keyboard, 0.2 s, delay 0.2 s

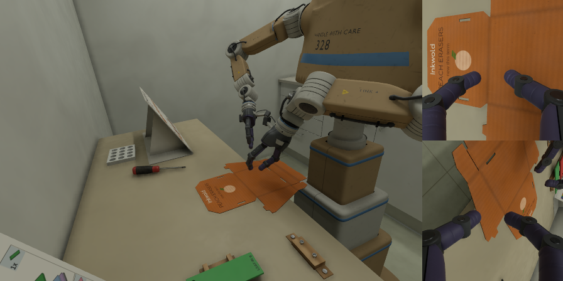R 118 360 769, -11 64 -76, -23 -76 -61, 26, tips 0 -22 146, 0 21 147. L 109 359 588, -47 86 20, 84 37 41, 26, tips 0 21 146, 0 -21 146. Base. Camera 1287, -4 40 92, 100 10 0

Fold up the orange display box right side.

R> d3 f26 s9 q2 j2 L> f12 s1 x1
